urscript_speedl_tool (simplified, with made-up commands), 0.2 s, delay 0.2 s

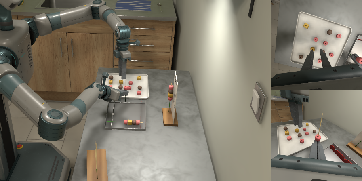R -26 944 1545, 56 44 71, 79 0 -62, 2. L -48 934 1719, 0 100 -1, 40 0 -92, 28. Base. Camera 1005, 2 51 86, 100 -3 0

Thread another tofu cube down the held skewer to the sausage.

right: speedl(in_tool([0.000, 0.000, 0.000, 0.00, 0.00, 0.00]), a=5)
right: rq_move(255)
left: speedl(in_tool([0.000, 0.000, 0.000, 0.00, 0.00, 0.00]), a=5)
left: rq_move(199)
set_base([0.000, 0.000, 0.00])
